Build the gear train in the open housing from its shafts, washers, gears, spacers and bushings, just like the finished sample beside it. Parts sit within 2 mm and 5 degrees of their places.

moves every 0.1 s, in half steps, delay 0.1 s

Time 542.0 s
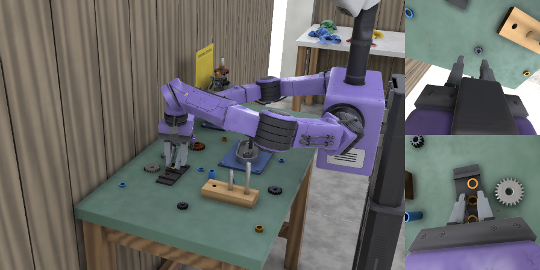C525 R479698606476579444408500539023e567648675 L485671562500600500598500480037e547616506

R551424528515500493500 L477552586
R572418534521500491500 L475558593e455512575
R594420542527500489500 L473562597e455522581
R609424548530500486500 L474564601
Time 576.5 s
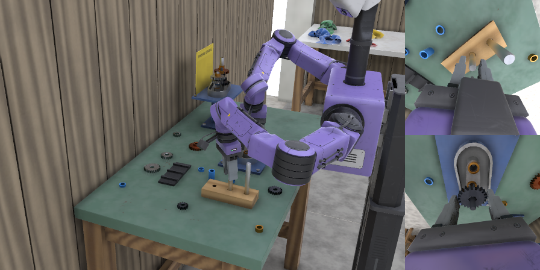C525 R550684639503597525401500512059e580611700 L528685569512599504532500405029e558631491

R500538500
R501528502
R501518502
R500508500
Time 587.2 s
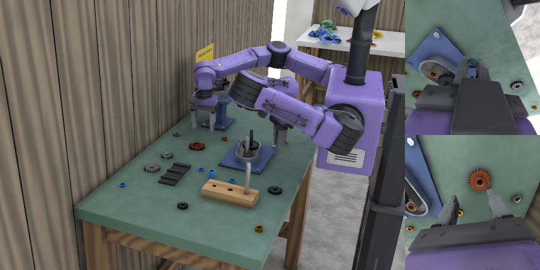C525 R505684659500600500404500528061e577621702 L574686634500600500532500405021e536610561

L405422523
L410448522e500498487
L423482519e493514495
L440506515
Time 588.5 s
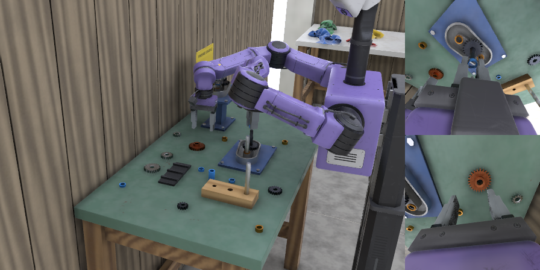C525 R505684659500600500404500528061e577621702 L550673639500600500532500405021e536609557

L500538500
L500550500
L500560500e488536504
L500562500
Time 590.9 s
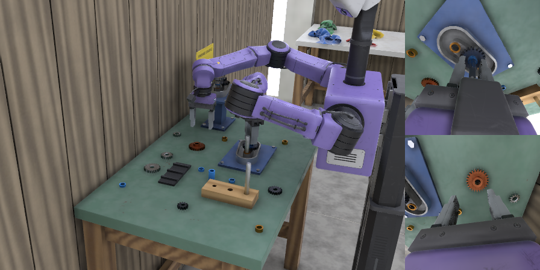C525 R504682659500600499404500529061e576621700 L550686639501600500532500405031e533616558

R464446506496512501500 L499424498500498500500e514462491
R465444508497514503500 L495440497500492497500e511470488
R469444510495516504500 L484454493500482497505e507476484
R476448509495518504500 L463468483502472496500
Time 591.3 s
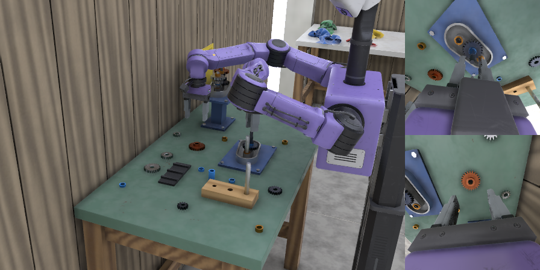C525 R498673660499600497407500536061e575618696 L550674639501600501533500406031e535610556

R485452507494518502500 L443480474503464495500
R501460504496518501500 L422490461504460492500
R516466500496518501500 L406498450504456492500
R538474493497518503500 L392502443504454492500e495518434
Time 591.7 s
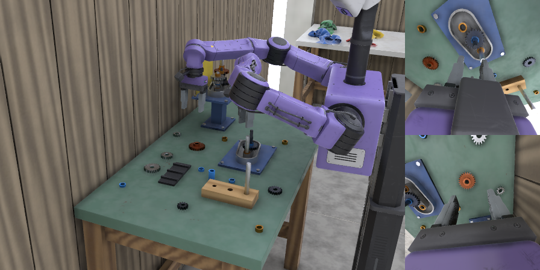C525 R495665661497600494411500545061e575615694 L542670636503600502549501413036e535608551

R557480485497516503500 L386504438505452493500e497522433
R587490471497516503500 L383506435506452495500e498524434
R610498457498514501500 L380504432506450495500e500522440
R623502439500510500500 L378504432506450495500
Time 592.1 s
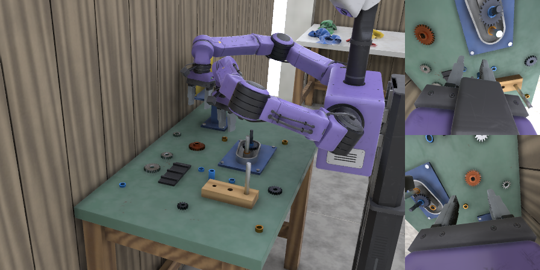C525 R503662659495600493416500554061e580613702 L524670626507600507571500429036e535611540

R624508427500508497500 L378502432506450495500
R618510414502506496500 L379502433507452497500
R611516405 L380500435507452497500
R603518395502504496500 L381500437509450498500e500518477
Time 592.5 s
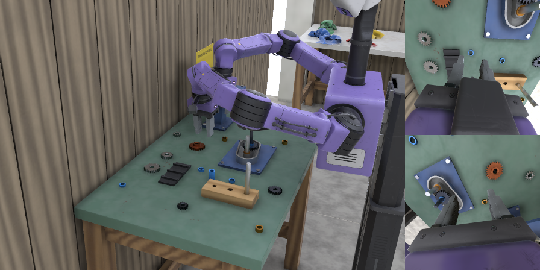C525 R522662648494600493419499558061e586612710 L504670615507599513588500452036e535614532

R597522391502506496500e474508472 L381500437509450498500e497520484
R590526386503508497500 L384502437509450498500
R583530383502510499500 L386506438509450498500
R576536381500512500500 L388508442508450501500
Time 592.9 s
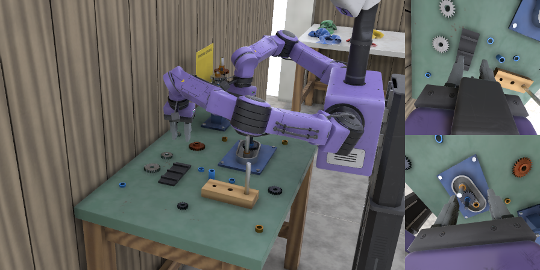C525 R538666631496600495421500561061e583612706 L485671604505598519598499478036e535617529

R573540381497514500500 L392514446508450501500
R569544385497516500500 L396520448510452502500
R561546388496518501500 L401530451510452502500
R555548396497520503500 L407540455508450504500
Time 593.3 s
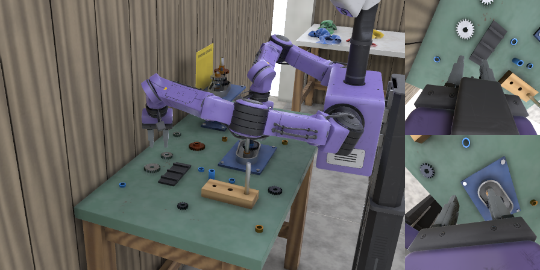C525 R551672612495600495426499567061e576614695 L467673595499597525600499506036e534620531

R550552403497520503500 L412548458508450504500e489534522
R543554413495520504500 L421556463508450504500e490540519
R539554422495520504500 L429562467509452505500
R533554429495520504500 L439566472508454506500
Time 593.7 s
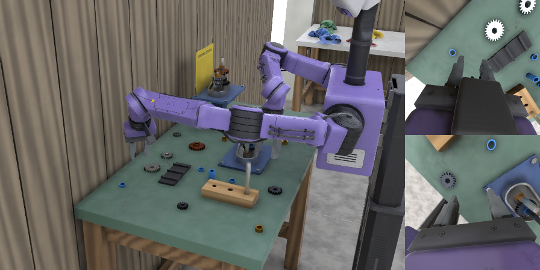C525 R559680595493600495434499575061e570619682 L452680587491596528594499533036e532625534

R528552439497520503500 L448566478508456506500
R522550448497518503500 L459562484507462505500
R520544458497516503500 L468552490504470505500
R516538466497512503500 L481534495503482503500
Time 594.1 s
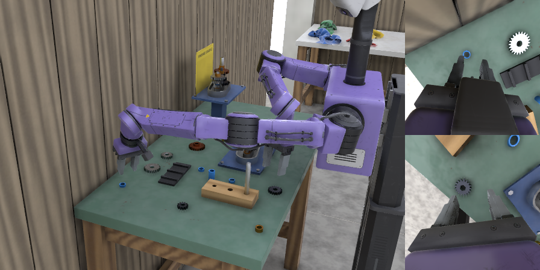C525 R564689584491599494443500582061e567624671 L443691582481594529583499556036e531631536

R513530474498508501500
R509518485
R505510493500502500500 L500500500
hold
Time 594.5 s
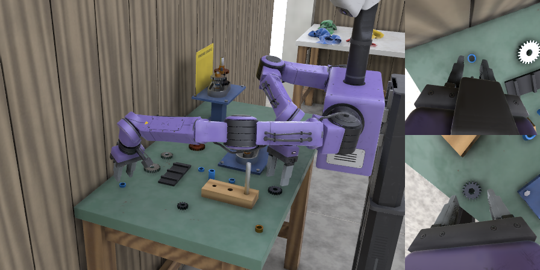C525 R566694580490599494448500585061e566627666 L440695582478593528578500562036e530633537

hold
hold
R498508501
R497518500
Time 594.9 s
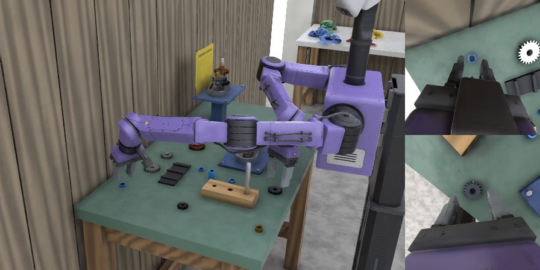C525 R567695579490599494448500585061e566627666 L440695582478593528578500562036e530633537

R496530498
R496538498
R496538498
R497536500
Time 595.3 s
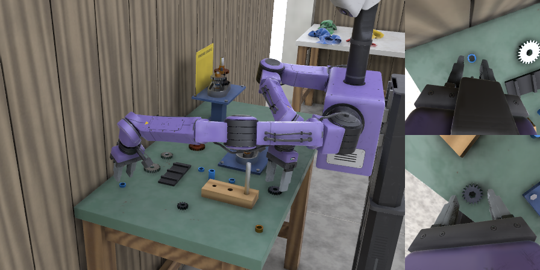C525 R566700579490599494448500585061e566629665 L440695582478593528578500562036e530633537

R499522498
hold
hold
R500500500
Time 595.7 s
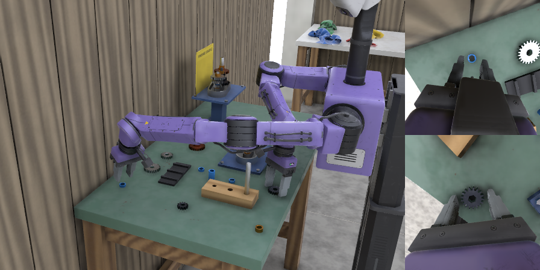C525 R565704579490599494448500585061e566632665 L440695582478593528578500562036e530633537

hold
hold
R500500500500500500482
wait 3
R500500500500500500495
hold
hold
R501484502
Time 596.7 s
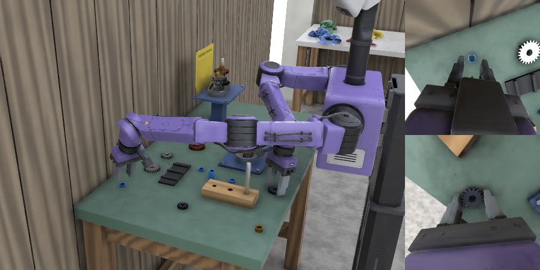C525 R565704579490599494448500585046e566632665 L440695582478593528578500562036e530633537

R504470502500502500500
R504458505500512500500
R503456507500522500500
R499456511500534500500
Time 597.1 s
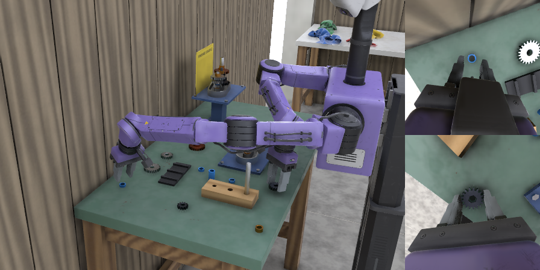C525 R566699579490599494451500587046e566630665 L440695582478593528578500562036e530633537

R497458515500540500500
R494458518500546500500
R492458519500548500500
R492456519500550500500
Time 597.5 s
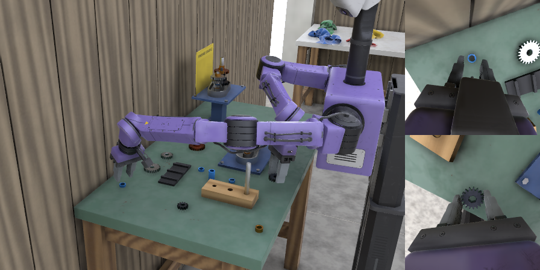C525 R565692582488599496471500596046e566627667 L440695582478593528578500562036e530633537

R495454519500550500500
R495450519501550502500
R495448519501550502500
R495448519500550500500
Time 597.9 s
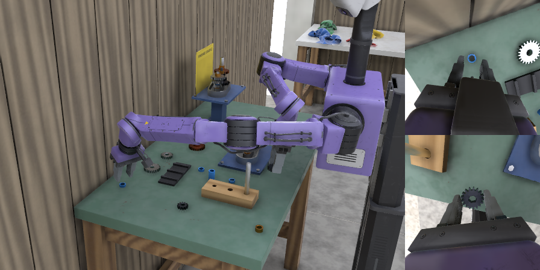C525 R564685585488599500500500600046e567624669 L440695582478593528578500562036e530633537

R496448521500550500500
R495450522500550500500
R495452525500550500500
R493458529500550500500
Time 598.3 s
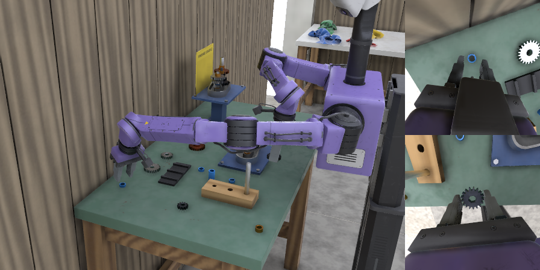C525 R563676588488599503528501596046e568620670 L440695582478593528578500562036e530633537

R492464535500550500500
R490474542502550499500
R488482549502550499500
R486488553500550500500
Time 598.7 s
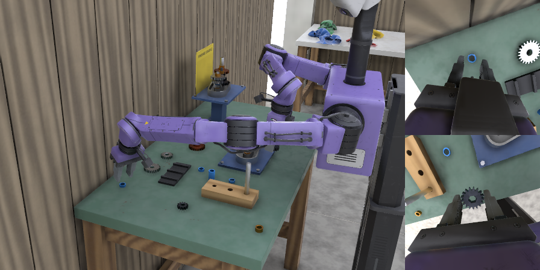C525 R562671594489599506554500584046e569618674 L440695582478593528578500562036e530633537

R486494555500550500500
R485496558500550500500
R485500558500550500500
R484500559500550500500
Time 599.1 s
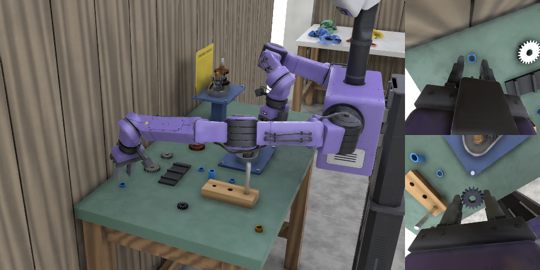C525 R559670603492599509576501565046e570618681 L440695582478593528578500562036e530633537

R484502559500550500500
R485500558502550499500
R485500558502550499500
R487500557502550499500
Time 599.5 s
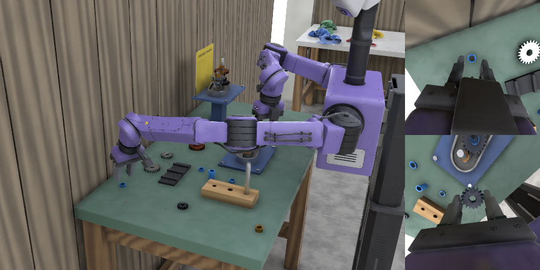C525 R557670613495599511591500541046e572620689 L440695582478593528578500562036e530633537

R486500555500550500500
R487500554500550500500
R486498553500550500500
R488500551500550500500
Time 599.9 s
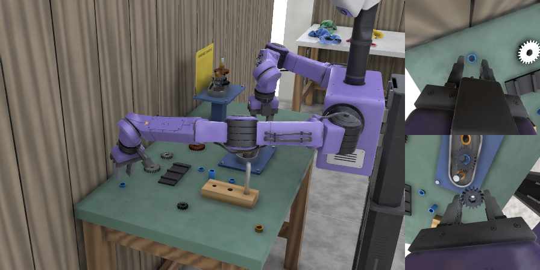C525 R554670622498599511599500514046e574622696 L440695582478593528578500562036e530633537

R488502551500550500500
R488504549500550500500
R488506549500550500500
R488508546500548500500
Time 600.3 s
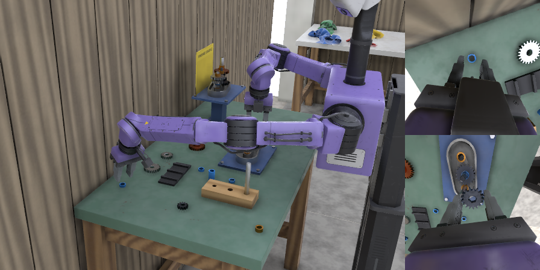C525 R552670630502599511599500485046e577624703 L440695582478593528578500562036e530633537

R488510543500546500500
R491510536500540500500
R493508529502534499500
R495504519502522499500
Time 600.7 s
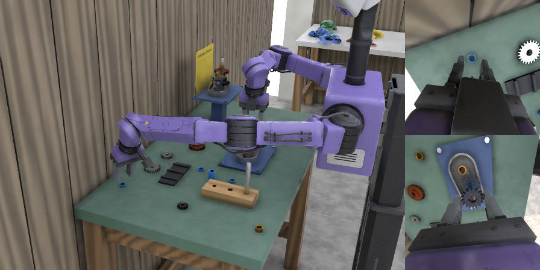C525 R550672637504599510592500461046e580626708 L440695582478593528578500562036e530633537

R497502513503514500500
hold
hold
hold
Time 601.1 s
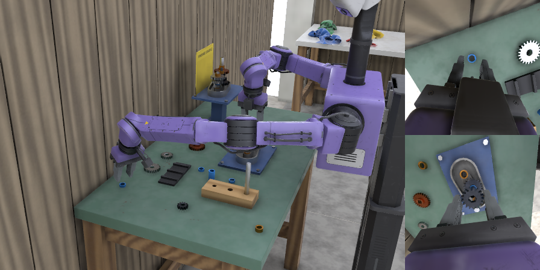C525 R550673639505599511588500453046e581627709 L440695582478593528578500562036e530633537

R500508500497500500500 L500508503
R499516498 L497516505
R500524500 L494528508
R500528500 L492536512
R500534500 L492536512
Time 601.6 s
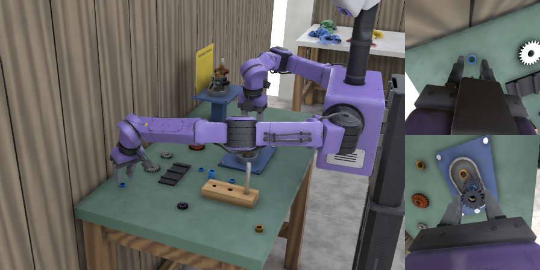C525 R550675639506599510588500453046e581629710 L440697582478593528578500562036e530634539

R500540500 L492532509
R500540500 L495520507
R500536500
R502534499
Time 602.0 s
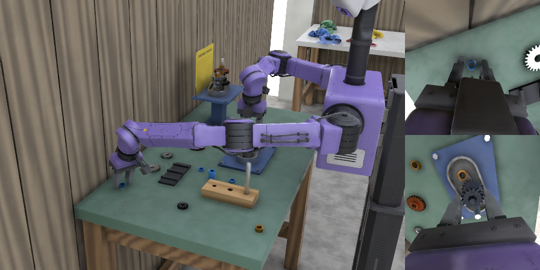C525 R550681639506599510588500453046e581632710 L438703584478593528578500562036e530638543

R502534499
R503530500
R500524500
R500514500
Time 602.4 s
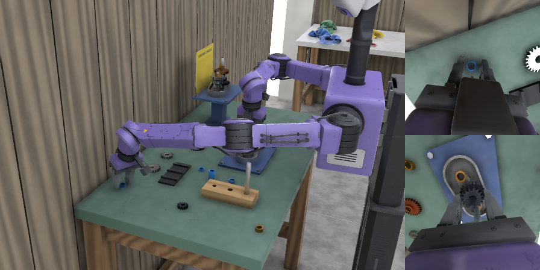C525 R550686639506599510588500453046e581636710 L438703584478593528578500562036e530638544

hold
hold
hold
R500500500500500500510 L500500500500498500482
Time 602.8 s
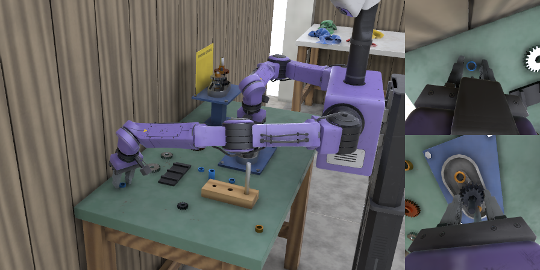C525 R550688639505599510588500453046e581637710 L438703584478593528578500562036e530638544

hold
hold
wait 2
L502500499500500500496
hold
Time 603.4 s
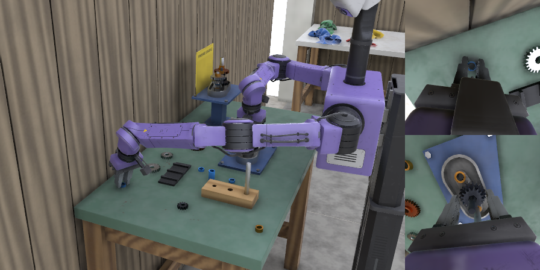C525 R550688639505599510588500453056e581637710 L438703584477593528578500563021e530638544

hold
hold
R501484502 L503486497
R501468502 L508470494
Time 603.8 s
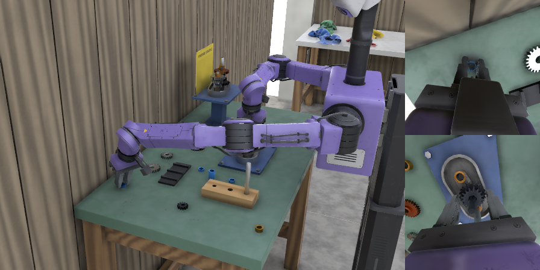C525 R550688639505599510588500453056e581637710 L438703584477593528578500563021e530638543

R500444500 L518452493500502500500
R502432499 L529442497
R500430500500492500500 L546438506500504500500e514456435
R500438503500482500491 L561438515500504500500e519452431
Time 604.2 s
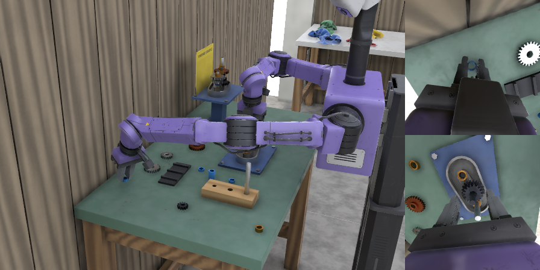C525 R550680639505599510588500453056e581633710 L441696583477593528578500563021e530633538

R495452507498472501500 L577438525500506500500
R490464510498464501500 L589438533500506500500
R483476514496458501500 L601440539499508498500
R477486516496454501500 L612442546500508497500
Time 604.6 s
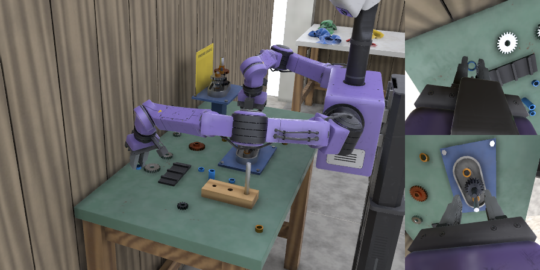C525 R549672640503599510595500467047e582627710 L453686587477593529580501560021e534624526

R468494518496452501500 L617446549500510497500e532462451
R464498519496450501500 L624450554502510499500
R461502519496450501500 L627454554502510499500
R461504519496450501500 L631458556502510499500
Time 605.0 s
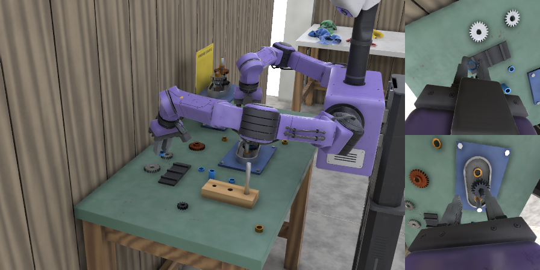C525 R544670643501600508600500494047e583624712 L472677595479593530583501556021e539617518

R462504520496450501500 L632462558502510499500
R461504522496450501500 L633468559502510499500e520472486
R464502522497450500500 L632472560502510499500e515474496
R464502522497450500500 L632476560502510499500e511474504
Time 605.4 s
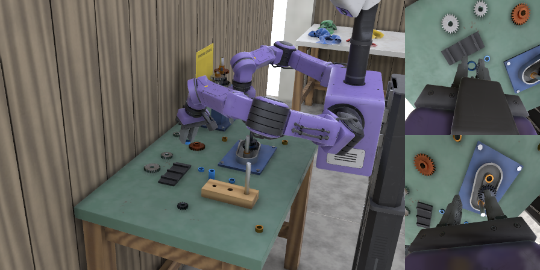C525 R537671646499600505597500523047e584623713 L494671604480593532585500552021e544611514

R465502521496450498500 L631480563503510500500e509468514
R465500521496450498500 L631486566503510500500e505464525
R465500521496450498500 L632492570503510500500e501462536
R465500521496450498500 L629498573502510499500e498458551
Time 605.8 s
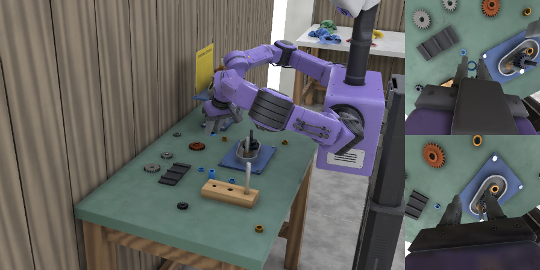C525 R532671650499600502587500549047e585623713 L515667615481592534588500547021e546606515

R465500521496450498500 L627504577e495456566
R465500521496450498500 L620508581499508498500e493454583
R465500523496450498500 L609514584499506498500e493458596
R465500523497450497500 L595520582496506498500e494464603
